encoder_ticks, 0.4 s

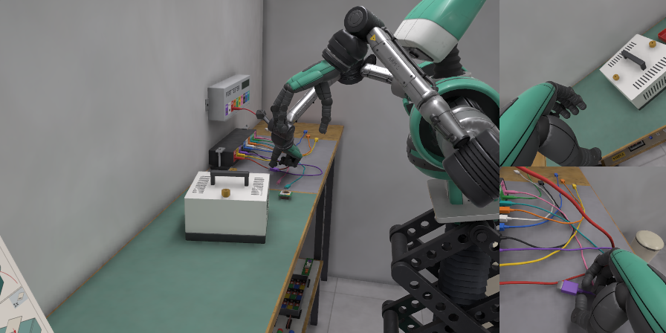R joints 117 31 -128 97 -101 99 13, 531 -269 24, 39 -24 -89, -51 -86 0, 4, tips 18 33 106, 18 61 108, 6 44 74, -10 40 66, -21 39 59. L joints -29 85 85 131 94 -97 36, 373 332 308, 0 0 -100, -100 0 0, 61, tips 15 -9 125, 21 -85 126, 4 -85 125, -12 -86 122, -27 -87 110. Torso joints 189. Base. Camera 247 1326 538, 22 -93 -30, -97 -23 1
3377,2405,588,3155,897,3170,2199,4,18,33,106,18,61,108,6,44,74,-10,40,66,-21,39,59,1723,3012,3012,3539,3121,947,2458,61,15,-9,125,21,-85,126,4,-85,125,-12,-86,122,-27,-87,110,189,0,0,2048

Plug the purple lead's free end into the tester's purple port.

3382,2436,563,3205,840,3132,2187,4,18,33,106,18,61,108,6,44,74,-10,40,66,-21,39,59,1723,3012,3012,3539,3121,947,2459,61,15,-9,125,21,-84,126,4,-84,125,-12,-86,122,-27,-87,109,189,0,0,2048
